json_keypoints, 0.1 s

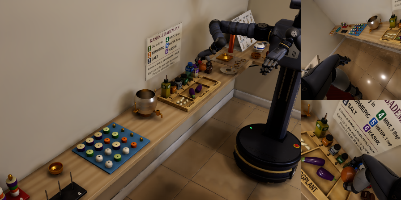R 417 -473 188, -8 -2 -100, 26 -97 0, 48, tips 15 13 124, 23 76 126, 6 76 125, -10 43 56, -22 42 51. L 544 15 368, 0 0 -100, -93 37 0, 96, tips 15 12 123, 21 -106 124, 4 -106 125, -13 -107 122, -28 -104 102. Base. Camera 2265 484 1192, -67 -51 -53, -61 79 1
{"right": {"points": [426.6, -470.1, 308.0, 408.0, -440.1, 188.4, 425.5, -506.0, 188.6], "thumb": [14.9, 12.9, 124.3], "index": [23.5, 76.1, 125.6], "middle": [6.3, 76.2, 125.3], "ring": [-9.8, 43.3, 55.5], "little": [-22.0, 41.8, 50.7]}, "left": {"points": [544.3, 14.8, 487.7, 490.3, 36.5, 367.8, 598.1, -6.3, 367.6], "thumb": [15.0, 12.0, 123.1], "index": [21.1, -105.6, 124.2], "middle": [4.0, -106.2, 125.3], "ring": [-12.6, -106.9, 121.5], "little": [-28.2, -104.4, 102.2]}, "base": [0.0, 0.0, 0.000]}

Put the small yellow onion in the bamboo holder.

{"right": {"points": [427.8, -469.8, 307.8, 410.9, -447.0, 188.2, 424.6, -498.6, 188.4], "thumb": [15.2, 25.2, 123.1], "index": [22.8, 70.1, 124.9], "middle": [6.3, 70.2, 124.0], "ring": [-9.9, 43.5, 55.4], "little": [-21.4, 41.3, 51.0]}, "left": {"points": [545.7, 15.0, 487.0, 491.6, 36.7, 367.2, 599.4, -6.1, 366.9]}, "base": [-33.0, 0.0, 0.000]}
